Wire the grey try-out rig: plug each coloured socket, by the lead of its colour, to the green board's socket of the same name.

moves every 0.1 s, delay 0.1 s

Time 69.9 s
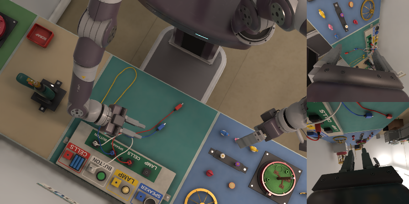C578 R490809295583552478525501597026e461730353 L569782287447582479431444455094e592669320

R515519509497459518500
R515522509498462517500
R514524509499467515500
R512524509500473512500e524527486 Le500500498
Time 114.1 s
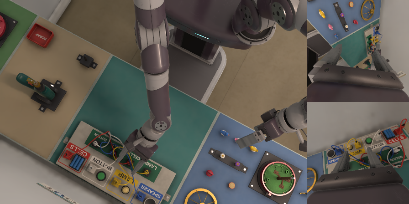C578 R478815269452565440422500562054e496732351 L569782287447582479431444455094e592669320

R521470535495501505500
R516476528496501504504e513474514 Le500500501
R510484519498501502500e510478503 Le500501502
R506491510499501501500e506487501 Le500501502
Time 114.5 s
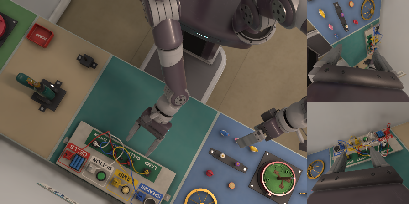C578 R486803282449557436422500562070e502720363 L569782287447582479431443455094e592669320

R502496505
hold
hold
hold
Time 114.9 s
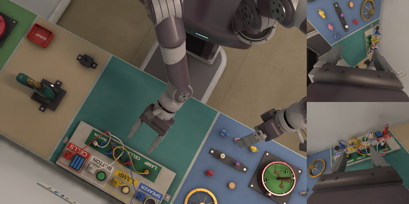C578 R487802284448556436422500563070e503716364 L569782287447582479431444455094e592669320

hold
hold
hold
hold
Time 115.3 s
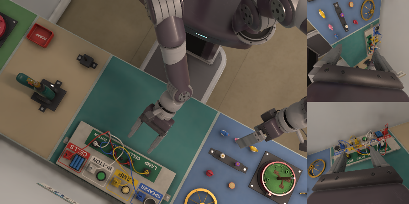C578 R487802284448556436422500563070e504716364 L569782287447582479431444455094e592669320

hold
hold
hold
hold
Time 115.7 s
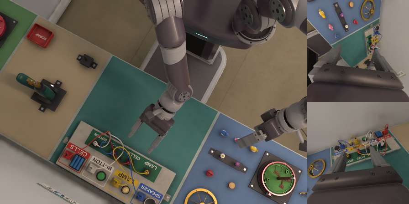C578 R487802284448556436422500563070e504716364 L569782287447582479431444455094e592669320

done
